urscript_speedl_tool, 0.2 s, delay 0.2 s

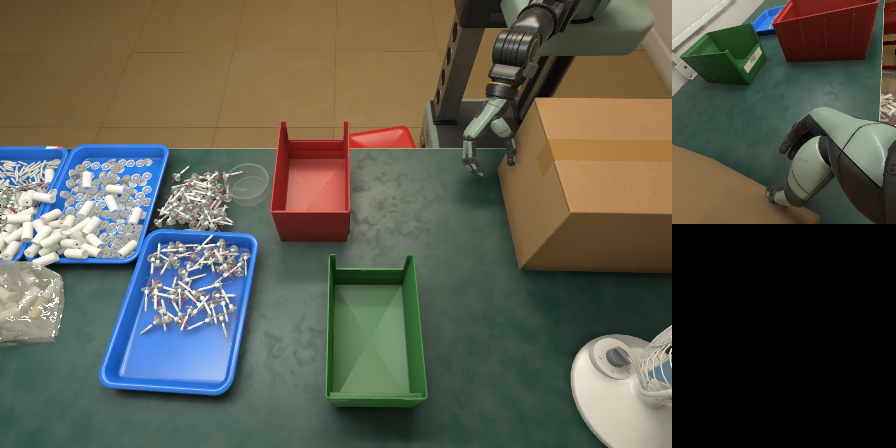R 332 681 547, 41 64 -65, -90 39 -18, 44, tips 16 17 124, 21 76 125, 4 76 125, -12 77 122. Camera 759, -1 86 51, 100 1 0

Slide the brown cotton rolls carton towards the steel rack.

speedl(in_tool([0.089, 0.069, -0.012, -0.11, 0.07, -0.03]), a=5)
rq_move(105)
set_thumb([-0.007, 0.001, 0.005])
set_index([0.000, 0.000, 0.000])
set_middle([0.000, 0.000, 0.000])
set_ring([0.000, 0.000, 0.000])
